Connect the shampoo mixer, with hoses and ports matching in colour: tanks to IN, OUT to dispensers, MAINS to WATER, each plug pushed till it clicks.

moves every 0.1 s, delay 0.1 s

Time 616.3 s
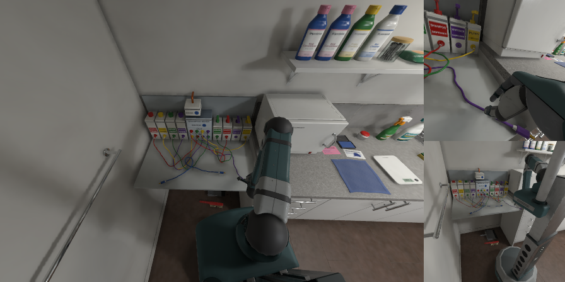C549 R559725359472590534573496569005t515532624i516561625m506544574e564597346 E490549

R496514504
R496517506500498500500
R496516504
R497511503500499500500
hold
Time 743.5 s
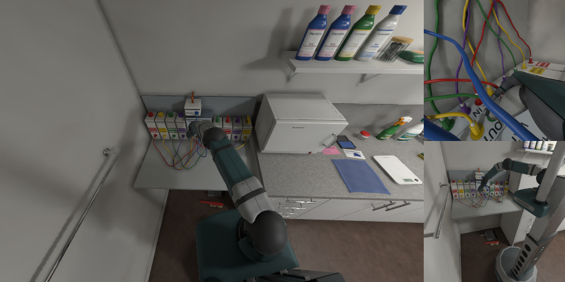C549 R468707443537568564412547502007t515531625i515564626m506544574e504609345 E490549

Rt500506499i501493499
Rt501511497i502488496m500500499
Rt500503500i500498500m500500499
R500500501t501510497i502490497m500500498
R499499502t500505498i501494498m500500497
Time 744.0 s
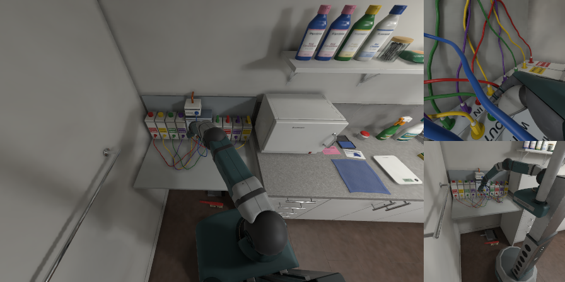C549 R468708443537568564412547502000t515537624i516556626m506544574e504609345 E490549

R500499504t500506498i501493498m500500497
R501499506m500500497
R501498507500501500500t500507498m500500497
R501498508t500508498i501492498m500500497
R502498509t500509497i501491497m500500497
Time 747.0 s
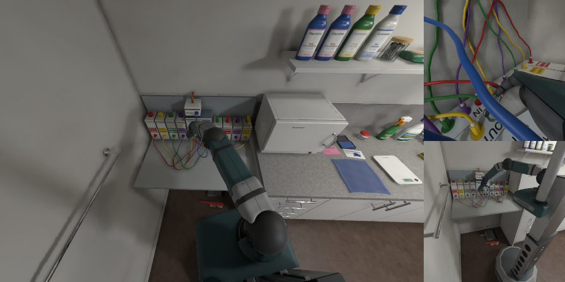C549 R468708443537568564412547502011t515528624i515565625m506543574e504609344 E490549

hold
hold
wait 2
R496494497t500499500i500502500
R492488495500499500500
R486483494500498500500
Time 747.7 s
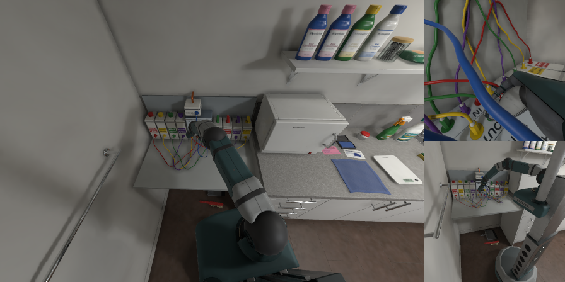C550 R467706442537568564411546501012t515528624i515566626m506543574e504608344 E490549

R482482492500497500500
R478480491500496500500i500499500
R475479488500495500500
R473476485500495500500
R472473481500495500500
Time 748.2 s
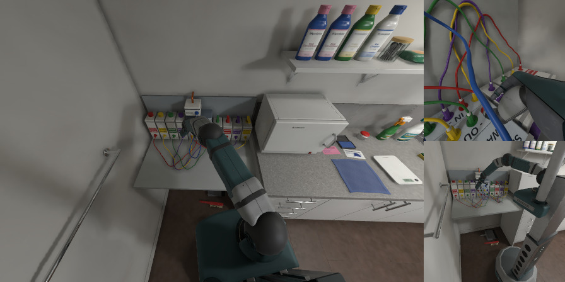C549 R456696437532568566412547496012t515527624i515566626m506544574e500600341 E490549

R477471477500495500500
R483469474500496500500
R491467471500497501500
R498467469501498501500
R507469469502498502500
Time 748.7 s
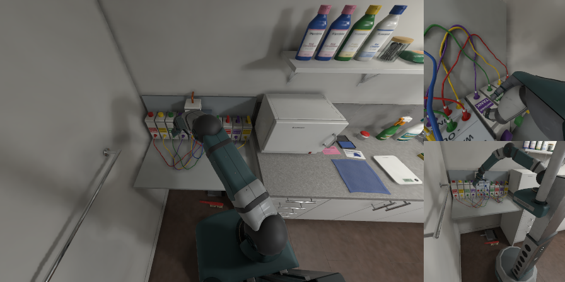C549 R447680424527567569412546489012t515527624i515566626m506544574e497584333 E490549

R514470470503499502500
R521472472504500503500
R525475475505501503500
R524482481504502503500
R518488488503502502500
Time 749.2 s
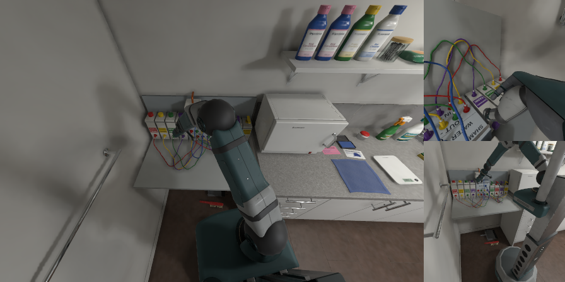C549 R456666410523563574410543492012t515527624i515566626m506544574e504562321 E490549

R510495495
hold
R502500501
hold
hold
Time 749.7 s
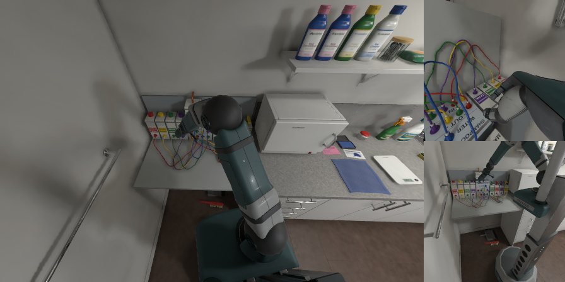C549 R460664408524562575409541494012t515527624i515566626m506544574e507557318 E490549

hold
hold
R492501501500499500500
R483502502499498500500
R470504504497496498500
R460506506494495496500
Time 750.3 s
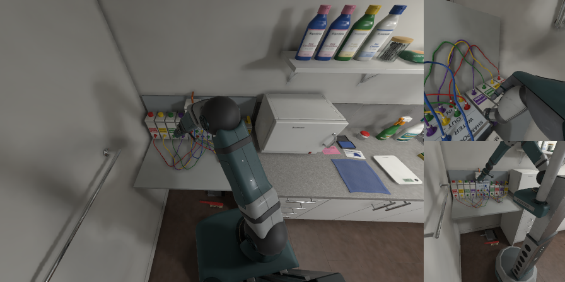C549 R457664408523562575409542493012t515527624i515566626m506544574e506558319 E490549

R455509507492494495500
R454511508492495494500
R455511508492495494500
R457511508492495494500
R462510508493496494500
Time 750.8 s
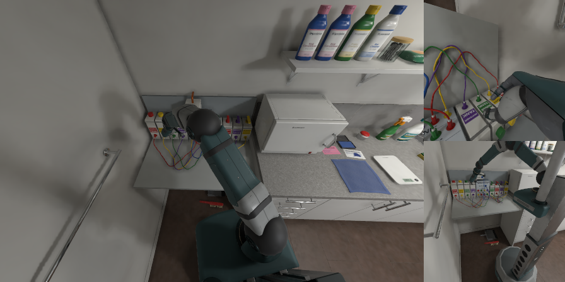C549 R435669412523570568415548479012t515527624i515566626m506544574e494573324 E490549

R468508506494497495500
R480505504496498497500
R490501502
R497499501
R499499500500500500500
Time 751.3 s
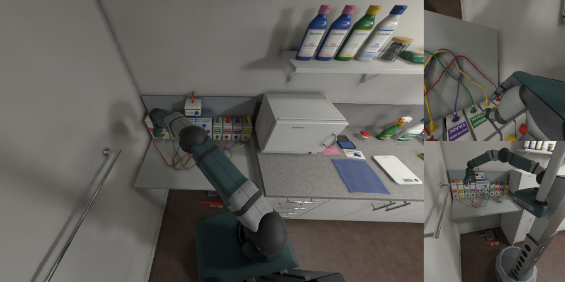C549 R422673414525574562420552470012t515527624i515566626m506544574e486593329 E490549

hold
hold
hold
hold
hold
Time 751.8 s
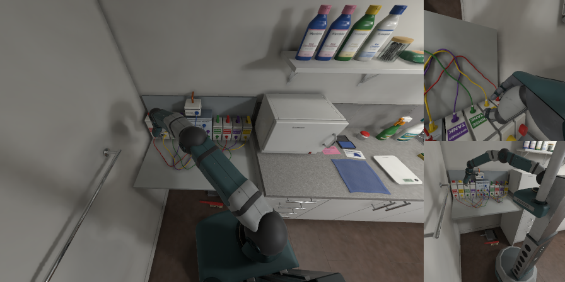C549 R421673414525574562420552470012t515527624i515566626m506544574e486593329 E490549

hold
hold
hold
hold
hold
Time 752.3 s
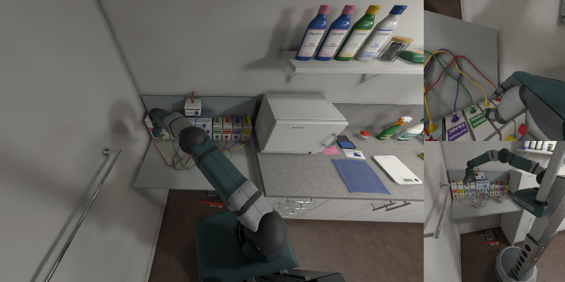C549 R421673414525574562420552470012t515527624i515566626m506544574e486593329 E490549

done
